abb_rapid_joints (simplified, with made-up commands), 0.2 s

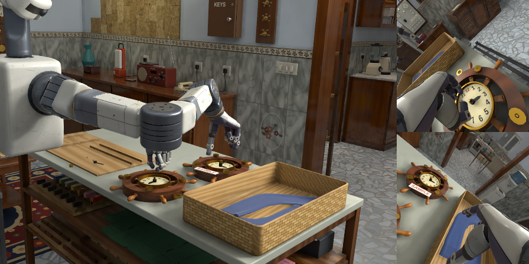R joints 60 82 -56 114 68 -64 34, 522 -399 203, 0 0 -100, 100 0 0, 96, tips 15 -13 123, 24 106 124, 7 106 126, -9 40 66, -21 39 59. L joints 71 9 -87 87 86 -54 -25, 450 -150 73, 0 0 -100, 13 99 0, 8, tips 17 -30 106, 18 -64 108, 6 -43 74, -10 -40 66, -22 -39 59. Torso joints 708. Base. Camera -478 -1292 599, 68 69 -25, 71 -70 3
T_ROB_R: MoveAbsJ [60.2,81.5,-55.9,113.5,68.1,-64.1,34.0], v10, fine, tool0;
T_ROB_R: g_MoveTo 96.0;
T_ROB_R: Set_thumb [15.1,-12.5,122.8];
T_ROB_R: Set_index [24.0,105.8,124.3];
T_ROB_R: Set_middle [6.7,106.1,125.5];
T_ROB_R: Set_ring [-9.5,40.1,65.9];
T_ROB_R: Set_little [-21.5,39.0,59.4];
T_ROB_L: MoveAbsJ [71.3,9.3,-87.2,87.0,86.2,-54.4,-24.7], v10, fine, tool0;
T_ROB_L: g_MoveTo 8.0;
T_ROB_L: Set_thumb [17.3,-30.4,106.0];
T_ROB_L: Set_index [17.9,-63.8,108.0];
T_ROB_L: Set_middle [6.4,-43.1,73.8];
T_ROB_L: Set_ring [-9.7,-39.9,66.3];
T_ROB_L: Set_little [-21.7,-39.4,59.4];
Set_torso [708.2];
Set_base [0.0,0.0,0.0];

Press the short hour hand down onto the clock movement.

T_ROB_R: MoveAbsJ [60.1,81.6,-55.9,113.5,68.1,-64.0,34.0], v10, fine, tool0;
T_ROB_R: Set_thumb [15.1,-12.6,122.7];
T_ROB_R: Set_index [24.1,105.8,124.5];
T_ROB_R: Set_middle [6.6,106.3,125.5];
T_ROB_R: Set_ring [-9.5,40.1,66.0];
T_ROB_R: Set_little [-20.9,39.5,60.0];
T_ROB_L: MoveAbsJ [70.8,9.9,-88.1,88.5,82.7,-52.7,-19.4], v40, fine, tool0;
T_ROB_L: g_MoveTo 8.2;
T_ROB_L: Set_thumb [17.2,-30.3,106.1];
T_ROB_L: Set_middle [6.4,-43.3,73.2];
T_ROB_L: Set_ring [-9.8,-39.8,66.3];
T_ROB_L: Set_little [-21.5,-39.4,59.5];
